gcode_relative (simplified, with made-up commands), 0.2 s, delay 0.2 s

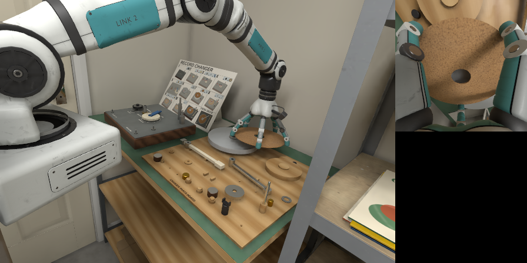R 707 -249 76, -4 -1 -100, 7 100 -2, 158, tips 0 -104 138, 98 -32 138, 60 83 139, -60 83 139, -98 -32 138. Base. Camera -111 -416 436, 81 43 -41, 50 -86 8

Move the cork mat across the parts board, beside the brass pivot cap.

G91 G1 X3.4 Y15.4 Z-0.5 A-0.1 B-0.3 C0.0 S158.1
